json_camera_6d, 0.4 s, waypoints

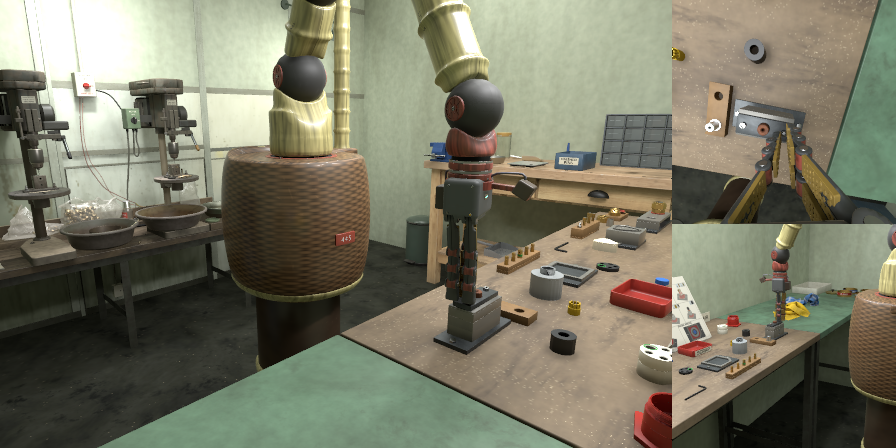R 202 102 710, 1 97 23, -53 20 -83, 8. Base. Camera 1174, -1 -97 -23
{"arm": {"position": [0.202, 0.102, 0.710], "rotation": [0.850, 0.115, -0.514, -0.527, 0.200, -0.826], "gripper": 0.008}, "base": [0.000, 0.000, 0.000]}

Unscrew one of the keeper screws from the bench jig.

{"arm": {"position": [0.202, 0.104, 0.704], "rotation": [0.921, -0.098, 0.377, 0.389, 0.207, -0.898], "gripper": 0.005}, "base": [0.000, 0.000, 0.000]}
